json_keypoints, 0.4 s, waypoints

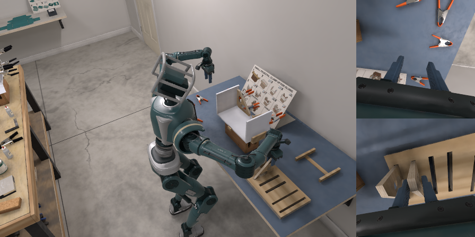R 459 -351 889, 0 0 -100, 11 -99 0, 26. L 402 360 1051, 1 0 -100, -4 100 0, 50. Base. Camera -239 -1203 2163, 18 74 -65, 94 -33 -12
{"right": {"points": [459.7, -350.5, 1009.0, 456.8, -327.7, 888.9, 462.1, -373.8, 889.0]}, "left": {"points": [401.7, 359.7, 1171.0, 400.9, 394.7, 1051.0, 403.9, 324.3, 1051.1]}, "base": [0.0, 0.0, 0.000]}

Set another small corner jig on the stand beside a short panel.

{"right": {"points": [458.4, -352.1, 1002.0, 456.9, -327.7, 882.2, 462.0, -373.9, 881.7]}, "left": {"points": [401.7, 359.7, 1171.1, 400.9, 394.7, 1051.1, 403.9, 324.3, 1051.2]}, "base": [0.2, 0.1, 0.000]}
